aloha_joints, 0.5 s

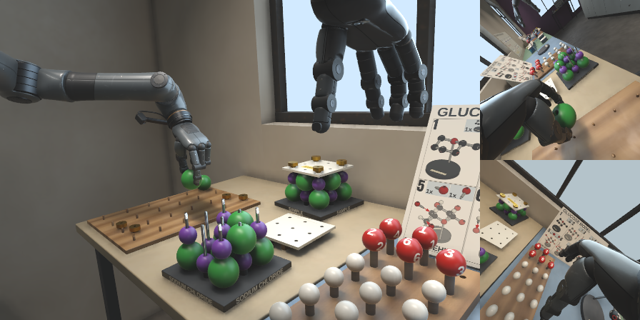R joints -5 135 -15 134 65 -21 72, 502 -340 293, 0 0 -100, 100 0 0, 96, tips 17 -13 122, 29 106 123, 6 107 125, -18 107 121. L joints 44 58 -51 94 100 -61 -55, 561 175 124, 0 0 -100, -7 100 0, 28, tips 16 -15 123, 26 -75 125, 6 -45 63, -14 -42 57. Torso joints 735. Base. Camera 174 -570 329, 57 80 -20, 80 -59 -8
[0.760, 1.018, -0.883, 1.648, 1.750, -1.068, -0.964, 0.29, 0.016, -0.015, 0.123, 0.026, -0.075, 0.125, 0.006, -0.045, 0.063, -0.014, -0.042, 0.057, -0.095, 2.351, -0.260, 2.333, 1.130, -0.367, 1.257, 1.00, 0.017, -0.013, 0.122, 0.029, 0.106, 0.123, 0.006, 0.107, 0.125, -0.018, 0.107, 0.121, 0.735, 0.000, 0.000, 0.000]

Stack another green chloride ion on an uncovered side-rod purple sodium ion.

[0.869, 0.866, -0.956, 1.750, 1.715, -1.176, -0.963, 0.13, 0.019, -0.032, 0.121, 0.025, -0.059, 0.121, 0.006, -0.045, 0.063, -0.013, -0.042, 0.058, -0.092, 2.353, -0.262, 2.334, 1.133, -0.365, 1.256, 1.00, 0.017, -0.013, 0.122, 0.029, 0.106, 0.124, 0.006, 0.107, 0.125, -0.018, 0.107, 0.121, 0.735, 0.000, 0.000, 0.000]
